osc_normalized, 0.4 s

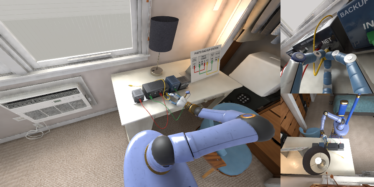R 425 -278 48, 90 44 -5, 16 -43 -89, 3, tips 0 -13 144, 3 2 141, -10 7 144. Base. Camera 14 125 654, 63 -22 -75, -33 -95 0

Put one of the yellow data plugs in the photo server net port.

[0.038, 0.002, -0.003, 0.005, 0.013, -0.014, 1.00, 0.000, 0.000, 0.000, 0.000, 0.000, 0.000, 0.000, 0.000, 0.000, 0.000, 0.000, 0.000]
